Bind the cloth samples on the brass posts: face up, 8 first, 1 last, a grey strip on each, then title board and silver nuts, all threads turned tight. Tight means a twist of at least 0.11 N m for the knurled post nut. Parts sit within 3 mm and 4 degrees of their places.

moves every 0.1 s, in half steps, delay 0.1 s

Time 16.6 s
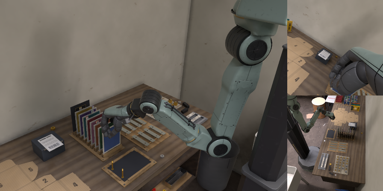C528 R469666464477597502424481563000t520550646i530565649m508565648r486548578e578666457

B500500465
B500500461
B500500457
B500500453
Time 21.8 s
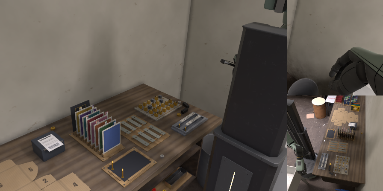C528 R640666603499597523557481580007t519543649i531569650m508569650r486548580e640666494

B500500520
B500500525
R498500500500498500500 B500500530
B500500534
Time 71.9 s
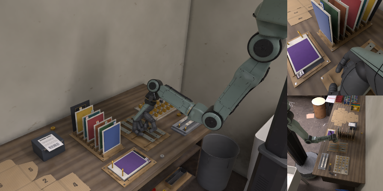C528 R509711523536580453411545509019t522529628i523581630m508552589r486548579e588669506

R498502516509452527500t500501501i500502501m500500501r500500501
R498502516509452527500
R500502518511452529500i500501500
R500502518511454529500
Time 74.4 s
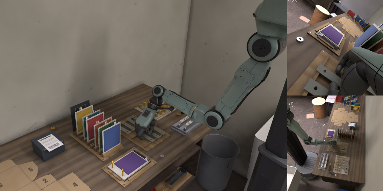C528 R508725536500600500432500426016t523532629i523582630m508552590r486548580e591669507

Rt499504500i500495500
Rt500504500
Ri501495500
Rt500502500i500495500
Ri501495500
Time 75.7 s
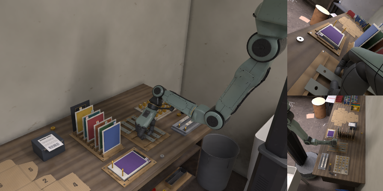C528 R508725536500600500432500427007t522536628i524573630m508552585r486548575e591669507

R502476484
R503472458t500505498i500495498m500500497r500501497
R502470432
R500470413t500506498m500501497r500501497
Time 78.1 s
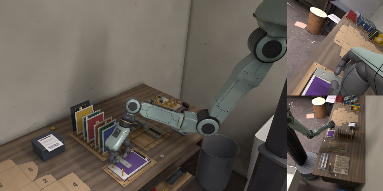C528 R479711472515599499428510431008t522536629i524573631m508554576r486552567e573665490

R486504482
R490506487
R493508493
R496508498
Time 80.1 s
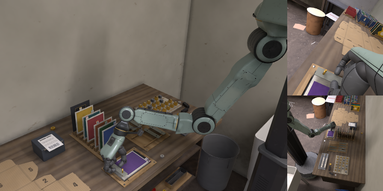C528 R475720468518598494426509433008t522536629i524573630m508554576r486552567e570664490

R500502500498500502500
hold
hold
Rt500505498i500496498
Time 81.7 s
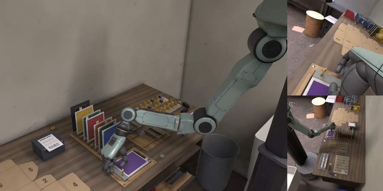C528 R475721468515598490426505433017t523530629i523581630m508552588r486550576e572664490

R500446500500502500500m500500501r500499503
R504436502500506500500r500499500
R507440509500516500500
R510452513500526500500
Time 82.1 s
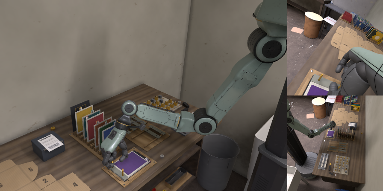C528 R476710468514598490424504435017t523531629i523581630m508552589r486549581e572665490

R513464512500524498500
R509474509500518498500
R503488504500510500500
R500498502500504500500
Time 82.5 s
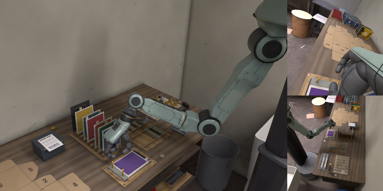C528 R478701470513598488414504448017t523531629i523581630m508552589r486548580e577667490

R500500500
hold
Ri500500501
Rt500497505i499505507m500500505
Rt500486515i500518517m499503524
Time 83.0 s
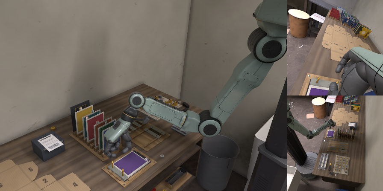C528 R478701470512598487413504450017t523531629i523581630m508552589r486548580e577667490

Rt501472519i503533518m498527549
Rt501466514i505534510m500564552
Rt499470504i507523501m501562533
Rt496483499i506510499m502541511
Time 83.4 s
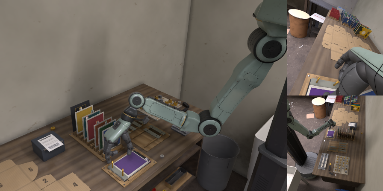C528 R478701470512598488414505450073t523504649i525615650m506578640r486548580e577667490

Rm501520500
Ri502502500
hold
Rt500501500i500496501m500497500
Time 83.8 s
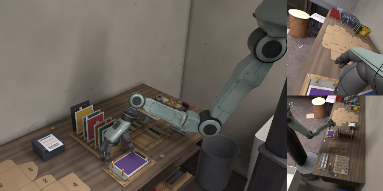C528 R478701470512598488414504450115t519488648i531625649m508624650r486548580e577667490

R500496502500502500500t500504501i500491501m500492500
R497492506502506498500t500508501i500489500m500490500
R495484509502510498500t500510501i500490500m500489501
R495478511504512498500t500511500i500491500m500489500
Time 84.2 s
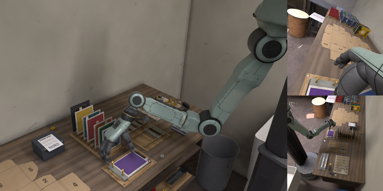C528 R478700471513598488413505452106t519492649i531616650m508618649r486548580e577667490

R496476514504514498500t500510500i500490500m500489500
R494476513504516498500t500510500i500489500m500489500
R494476513504516498500t500511500i500489500m500489500
R494478513504514498500t500511500i500489500m500489500
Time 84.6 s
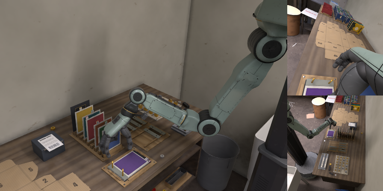C528 R476695474512599489408507462080t520505649i531604650m508604650r486548580e576666490

R494476513504514498500t500510500i500489500m500489500
R494476513504516498500t500510500i500489500m500489500
R496476514504516500500t500510500i500489500m501489500
R496476514504516500500t500510500i500489500m501489500
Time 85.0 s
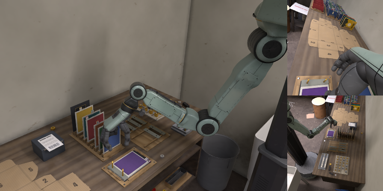C528 R475690477512599491404509473053t519518649i531590650m508590650r486548580e574666490

R494476515504516500500t500510500i500489500m500489500
R494476515504516500500t500510500i500489500m500489500
R494478513504516500500t500511500i500494500m500495500
R494476513504516502500t500511500i500494500m500494500
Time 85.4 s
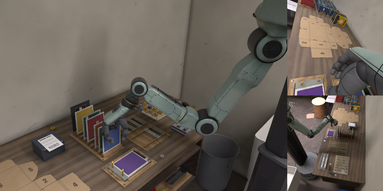C528 R474685480511599492402509484030t519528649i531578650m508578650r486548580e573665489

R496476516504516502500t500503499i500497499m500497499
R496476516502516502500t501513496i499490498m499490497r500500497
R496476514502516502500t500502500i500498500m500498500r500500499
R494476515504516502500t500502501r500500501
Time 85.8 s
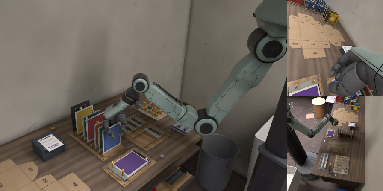C528 R473680483508599493400508498010t520540648i531569649m508569649r486548579e572665489

R494478515504516502500t499499502r500500502
R494478515502518504500t501509497i499496498m500496498r500500499
R496482518503520504500t500501500i500501500m500501500r501500500
R496486520503524506500r501500500
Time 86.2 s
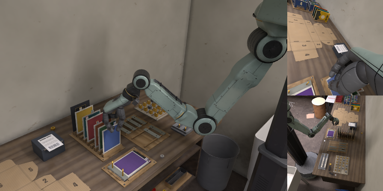C528 R472675487505600493401505511005t520544648i531568650m508568649r486548580e571664489

R493492523503526508500r500500501
R491496525503528508500
R491498525503528510500
R493500525503528512500
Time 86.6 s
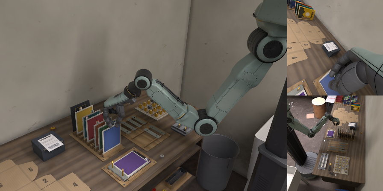C528 R470672492498600495405500531007t520543649i531569650m508569650r487548580e572664488

R493500525503530512500
R495500526502530514500
R493500525502528514500
R493500523500526514500
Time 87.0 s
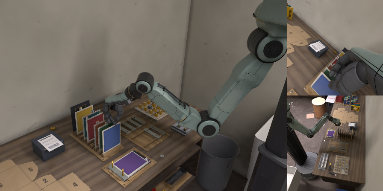C528 R468672498488599498415490551007t520543649i531569650m508570650r487548580e575666487

R493506521500524514500
R496512518501518512500
R499514510501510506500
R500512504502504502500
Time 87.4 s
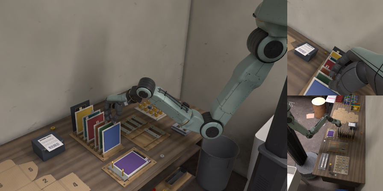C528 R466673503478597501426482565007t520543649i531569650m508570650r487548580e578667486

R500508500
hold
R500500500
hold
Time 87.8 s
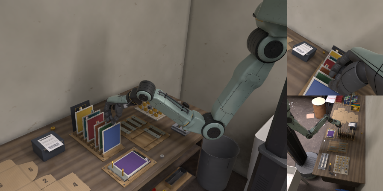C528 R466675503477597503427481566007t520543649i531569650m508570650r487548580e579668486

R500502500
R500518500
R500534500
R500540500
R500538500
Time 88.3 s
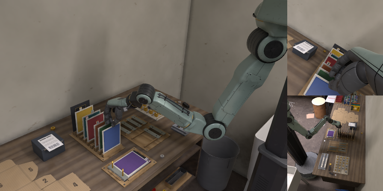C528 R466680503477597503427481566007t520543649i531569650m508570650r487548580e581668486

R502532500
R502522500
R500510500
hold
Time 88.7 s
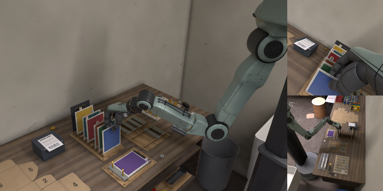C528 R466686503477597503427481566007t520543649i531569650m508569650r487548580e584669486

hold
Rt500502500i500498500m500499500
Rt500505500i500495500m500495500
Rt500505500i500495500
Rt500501500i500498500m500495500
Rt500505498i499498499m500499499
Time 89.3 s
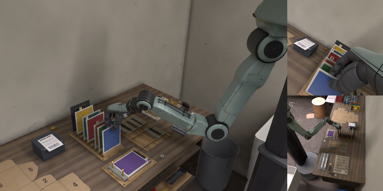C528 R466686503477597503427481566003t520545649i531567650m508567650r487548580e584669486

Rt501513495i498494497m499496497r500500497
Rt502520493i498491497m499494496r500500496
Rt502520493i498491497m499492496
R500498502498500500500r500500496
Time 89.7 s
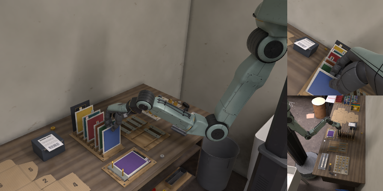C528 R466686503477597503427481566001t519546648i531566650m508566649r487548578e584669486

R500490502495502495500t502518493i498490496
R500478502493502491500r500500497
R506462503487500488500r500501497
R518452502483502488500
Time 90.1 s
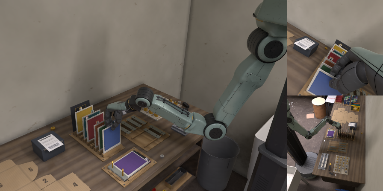C528 R466684503480598499428486567000t519547648i531566650m508566649r487548573e581668486

R544462499479506491500r500501497
R569482496474512497500
R577498497472516501500i498492497r500501497
R573504499470518500500
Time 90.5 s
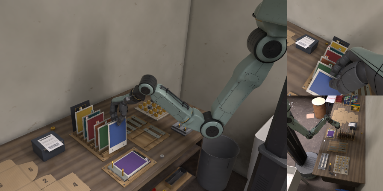C528 R473677503485598487429499571000t519547648i530565650m508566649r487550570e581668488

R561508499468518498500
R548510500466520498500r500502499
R544512499468520498500
R542512499468520498500
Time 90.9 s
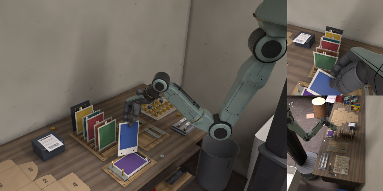C528 R489678501480591464441518579000t519547648i530566650m508566649r487551568e591671490

R538514501468520498500
R532516502470520498500
R526520501470522498500
R522524503468522498500
